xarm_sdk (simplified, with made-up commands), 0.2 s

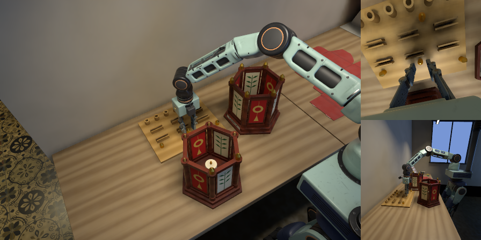R 596 255 53, 0 0 -100, 0 -100 0, 36. Base. Camera -110 579 984, 61 -25 -75, -48 -87 -10
arm.set_servo_cartesian([596.4, 255.3, 53.0, 179.9, -0.2, -0.1])
arm.set_gripper_position(223)
base.move(0.0, 0.0, 0.0)

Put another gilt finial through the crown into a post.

arm.set_servo_cartesian([597.2, 254.9, 39.0, 180.0, -0.3, -0.2])
